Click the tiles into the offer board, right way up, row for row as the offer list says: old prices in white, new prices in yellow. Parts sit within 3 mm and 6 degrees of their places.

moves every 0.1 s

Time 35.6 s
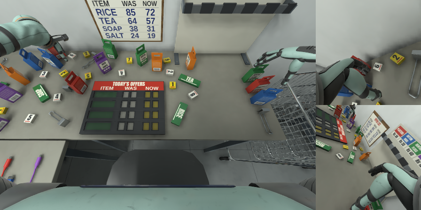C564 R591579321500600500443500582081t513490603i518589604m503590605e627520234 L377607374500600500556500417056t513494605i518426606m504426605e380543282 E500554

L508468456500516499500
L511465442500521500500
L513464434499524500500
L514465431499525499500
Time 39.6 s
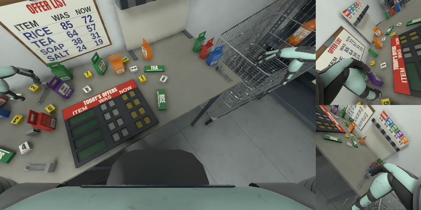C564 R591579321500600500443500582081t513490603i518589604m503590605e627520235 L391582306500600500471500404056t513495605i518426606m504426605e371518215 E500554

Lm500501500
L497498501
L492499504500501501500t501485499i500509500m500505500
L482500510501502501500t500498500i500501500m500502500
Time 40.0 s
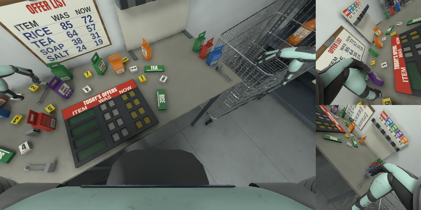C564 R591579321500600500443500582081t513490603i518589604m503590605e627520235 L390582307500600500471500404051t513492605i518428606m504428605e370518216 E500554

L471501517501503502500t500492500i500505500m500504500
L463508523501504503500t499504500i500499500m500501500
L458516527501504503500
L455524528502504504500
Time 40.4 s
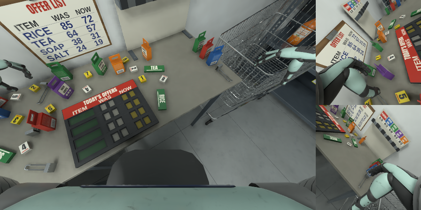C564 R591579321500600500443500582081t513490603i518589604m503590605e627520235 L374586317497600501465500406046t513489605i518431606m504431605e367521225 E500554

L455530528502505504500
L455532527502505504500
L456531526502504505500
L464526521502503504500
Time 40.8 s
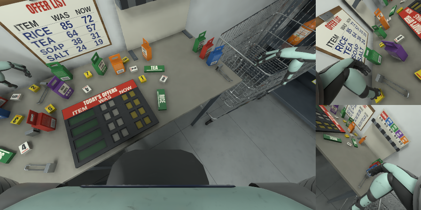C564 R591579321500600500443500582081t513490603i518589604m503590605e627520235 L354600329492600504458500409048t512491605i518430606m504431605e365526244 E500554

L474521516501503503500e501520527
L480518512501502503500e499525519
L485514508501501502500e499523512
L491509504e499517507
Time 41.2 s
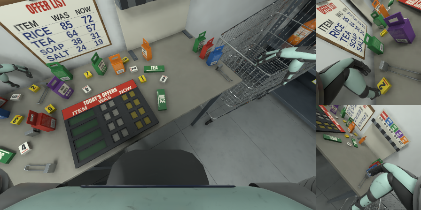C564 R591579321500600500443500582081t513490603i518589604m503590605e627520235 L344609335489599505455500411048t512491605i518430606m504431605e365536253 E500554

L496504501501500501500
hold
hold
hold
hold
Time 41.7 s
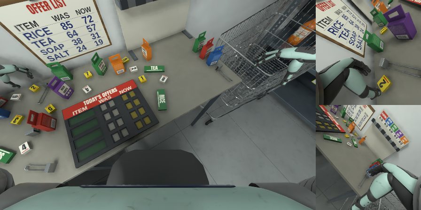C564 R591579321500600500443500582081t513490603i518589604m503590605e627520235 L343610336489599506455500411048t512491605i518430606m504431605e365538254 E500554

hold
L500508499t500495500i500504500m500505500
L500518498
L501523498t500495500i500505500m500505500
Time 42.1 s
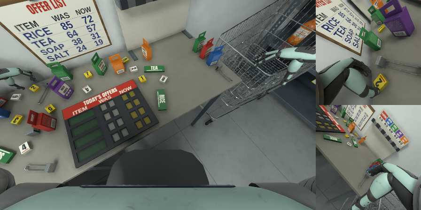C564 R591579321500600500443500582081t513490603i518589604m503590605e627520235 L343616336489599506455500411041t513487605i518434606m504435605e365540255 E500554

L500522499t500496500i500505500m500505500
L501516499t500496500i500506500m500505500
L501509499t500496500i500506500m500505500
L500503499t500496500i500506500m500505500
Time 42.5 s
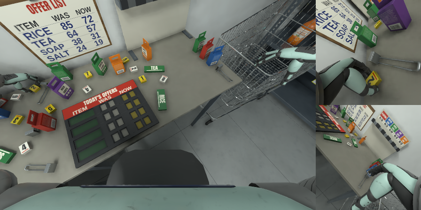C564 R591579321500600500443500582081t513490603i518589604m503590605e627520235 L343623336489599506455500411030t513483605i518440606m504440605e365545256 E500554

Lt500496500i500506500m500505500
L501499499t500500499i500507500m500506500
Lt500495499i500504499m500501499
Lt501485497i500508497m500503498
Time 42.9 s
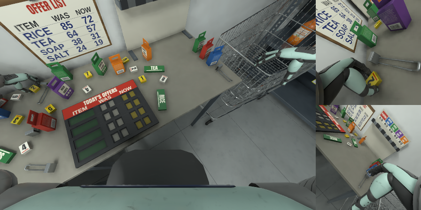C564 R591579321500600500443500582081t513490603i518589604m503590605e627520235 L343623336488599506455500411027t513484604i518444606m504444606e365546256 E500554

Lt502477494i499511496m500504498
L500497499t502477494i499513496m500506498
L500492499t502477493i499514495m500508497e499501497
L501484499i500515495e498497495
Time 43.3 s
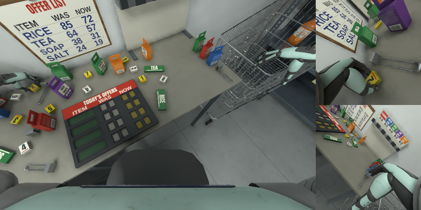C564 R591579321500600500443500582081t513490603i518589604m503590605e627520235 L343621335489599506455500411025t513481604i517444605m503443605e365545255 E500554

L505472498e497488492
L512462498500501500500e497482488
L527459497500504500500e498478485
L543458496500506500500
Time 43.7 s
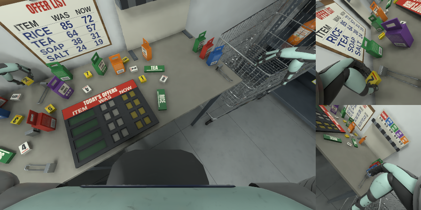C564 R591579321500600500443500582081t513490603i518589604m503590605e627520235 L352605335488599506452500412025t513481604i518444605m503443605e364537249 E500554

L556457496500507500500
L564458495500509499500
L567459494500510499500
L567461494500509499500
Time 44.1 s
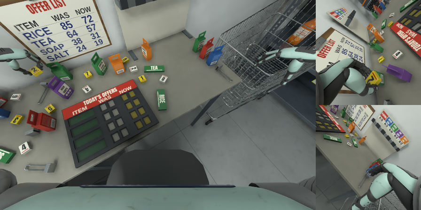C564 R591579321500600500443500582081t513490603i518589604m503590605e627520235 L380587333488599508441500419024t513481604i518444605m503443605e365526242 E500554

L567471494500509499500
L567483494499510499500
L568496495499510498500
L568508495500509498500
